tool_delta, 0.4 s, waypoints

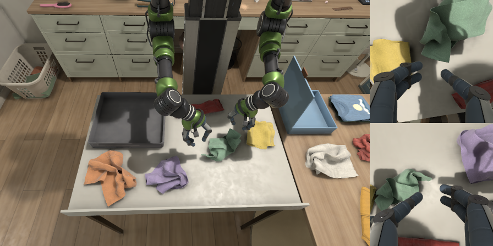R 78 751 417, 21 96 -20, -96 17 -21, 30, tips 0 -24 145, 12 23 147, -12 23 147. L 270 780 517, 1 100 0, -95 1 31, 32, tips 0 25 146, 12 -24 147, -12 -24 147. Base. Camera 868, 3 83 55, 100 -3 0

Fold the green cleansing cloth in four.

R500500500500500500501t500500500i500500500m500500501 L496504498506502508493t500494498i500504499m500504499 B500500500
